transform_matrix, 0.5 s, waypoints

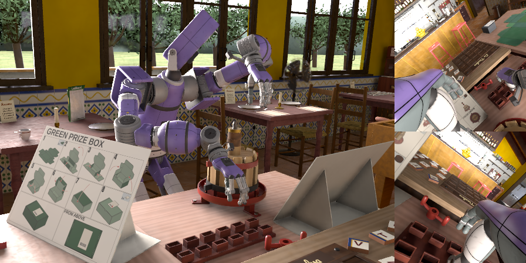R 685 -177 127, 21 -4 -98, 96 -17 21, 51, tips 15 14 124, 24 80 126, 6 80 125, -10 41 66. L 573 24 411, 0 -1 -100, -97 26 0, 68, tips 15 -5 124, 23 -88 125, 7 -88 125, -10 -41 66. Base. Camera 1517 -1055 616, -74 63 -22, 64 77 3
right matrix: 0.171 0.963 0.209 0.685 0.985 -0.167 -0.035 -0.177 0.001 0.211 -0.977 0.127; gripper: 0.051; thumb: 0.015 0.014 0.124; index: 0.024 0.080 0.126; middle: 0.006 0.080 0.125; ring: -0.010 0.041 0.066
left matrix: -0.256 -0.967 -0.001 0.573 -0.967 0.256 -0.006 0.024 0.006 -0.001 -1.000 0.411; gripper: 0.068; thumb: 0.015 -0.005 0.124; index: 0.023 -0.088 0.125; middle: 0.007 -0.088 0.125; ring: -0.010 -0.041 0.066
base: 0.000 0.000 0.000

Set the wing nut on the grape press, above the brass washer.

right matrix: 0.170 0.963 0.209 0.685 0.985 -0.167 -0.035 -0.176 0.001 0.212 -0.977 0.127; index: 0.023 0.080 0.126; ring: -0.010 0.040 0.067
left matrix: -0.256 -0.967 -0.002 0.573 -0.967 0.256 -0.006 0.024 0.006 0.000 -1.000 0.411; thumb: 0.015 -0.005 0.125
base: 0.044 -0.062 0.140
